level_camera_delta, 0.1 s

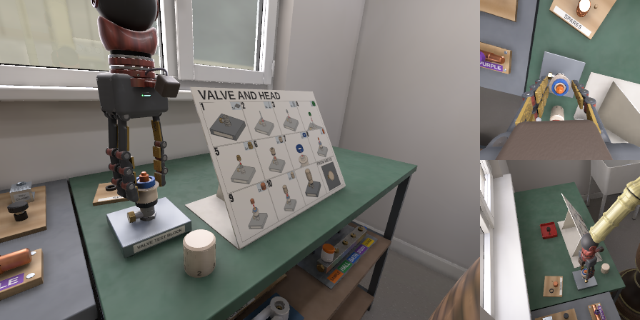R -166 166 364, 0 100 0, 52 0 85, 53. Base. Camera 1046, 1 31 95, 100 -4 0

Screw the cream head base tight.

R500500500500443500500 B500500500
